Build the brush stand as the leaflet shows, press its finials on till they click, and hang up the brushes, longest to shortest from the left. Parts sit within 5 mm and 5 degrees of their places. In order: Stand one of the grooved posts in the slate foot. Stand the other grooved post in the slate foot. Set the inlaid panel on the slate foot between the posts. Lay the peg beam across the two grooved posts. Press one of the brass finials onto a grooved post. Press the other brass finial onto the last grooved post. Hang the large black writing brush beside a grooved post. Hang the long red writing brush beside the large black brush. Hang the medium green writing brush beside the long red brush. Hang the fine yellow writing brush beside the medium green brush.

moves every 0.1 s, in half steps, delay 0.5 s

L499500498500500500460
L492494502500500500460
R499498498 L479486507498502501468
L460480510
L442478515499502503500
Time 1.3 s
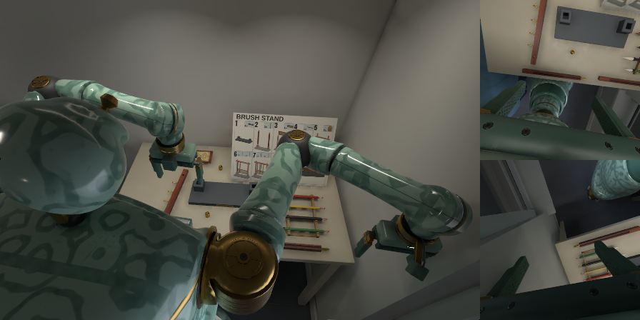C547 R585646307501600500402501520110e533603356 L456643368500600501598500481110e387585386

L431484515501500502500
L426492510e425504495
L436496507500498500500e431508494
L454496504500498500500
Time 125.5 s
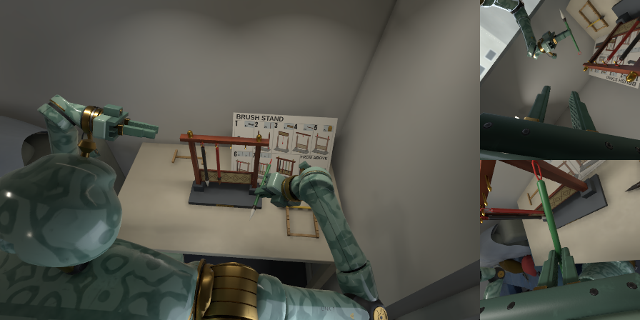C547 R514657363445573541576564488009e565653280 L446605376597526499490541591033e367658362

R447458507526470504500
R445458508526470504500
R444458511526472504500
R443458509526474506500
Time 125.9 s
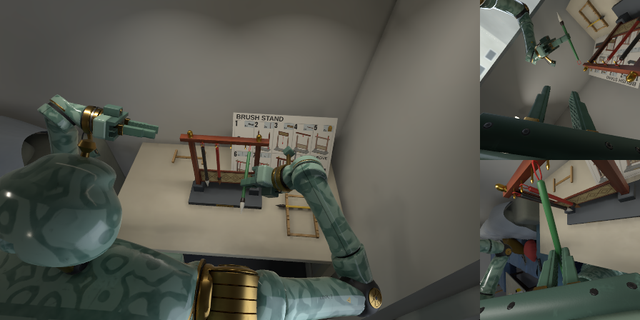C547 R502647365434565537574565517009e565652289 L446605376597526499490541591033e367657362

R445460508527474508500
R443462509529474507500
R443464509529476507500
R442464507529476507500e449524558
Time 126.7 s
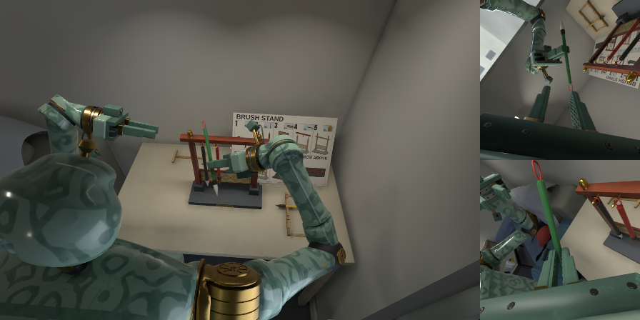C547 R478630369416547527551552569009e555657315 L446605376597526499490541591033e367658362

R475490502513492505500
R487496499508496503500
hold
hold
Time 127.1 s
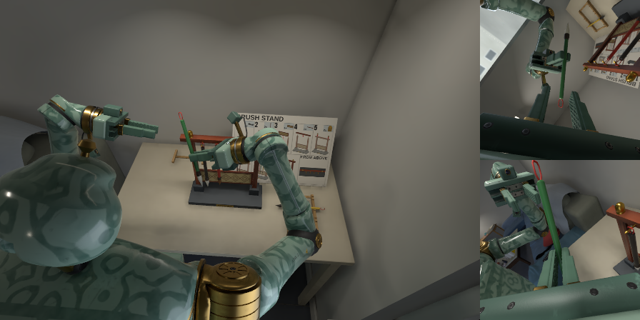C547 R466624371410538521536538585009e544662326 L446605376597526499490541591033e367658362

hold
L518504497500494504500
L540508496499490507500
L553512497498490505500
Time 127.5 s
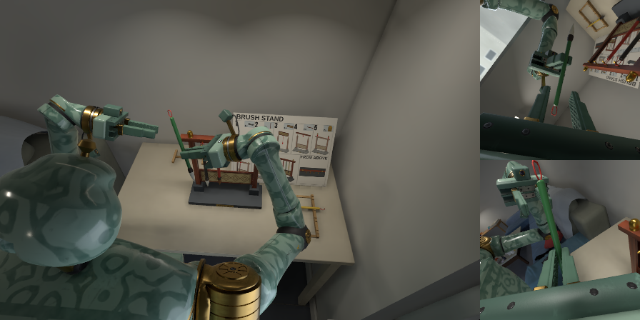C547 R461622371408533520530531590009e538664330 L446605376597526499490541591033e367658362

L556514498499494503500
L542510497
L525506498e527506497
L511504500
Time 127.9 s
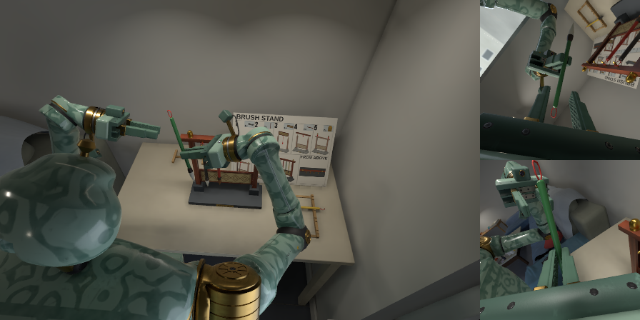C547 R461622371408533520530531590009e538664330 L449606376596528502487541590033e367657363

hold
hold
L499498498500500500467
hold
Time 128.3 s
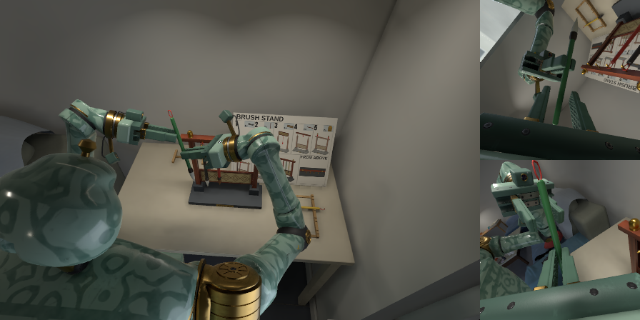C547 R461622371408533520530531590009e538664330 L459609376595530504483541589033e374657363

hold
L499498498500500500500
hold
hold
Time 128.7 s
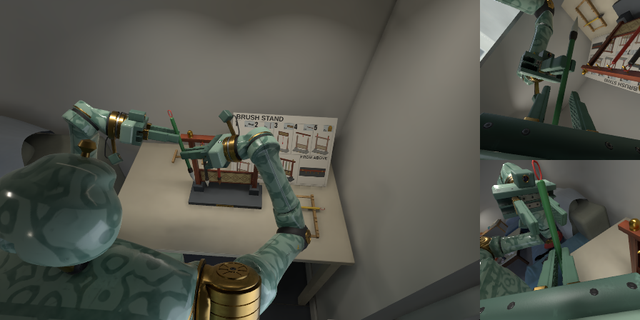C547 R461622371408533520530531590009e538664330 L460609376595529505483541589033e376658363

R500500500500500500525
hold
hold
L499500498
R511494495
